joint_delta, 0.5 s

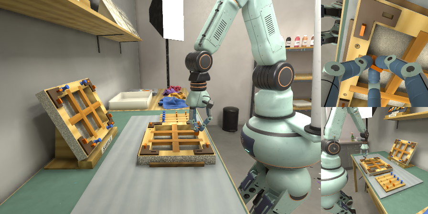R joints -24 10 130 -6 34 41, 315 142 123, 0 -1 -100, 98 -21 0, 5, tips 0 -12 147, 9 5 147, -9 5 147. Torso joints 288. Base. Camera 417 848 398, 5 -97 -26, -100 -5 -4

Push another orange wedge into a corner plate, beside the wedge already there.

R414569454484484482495t500503499i493498497m507497496 B500500500
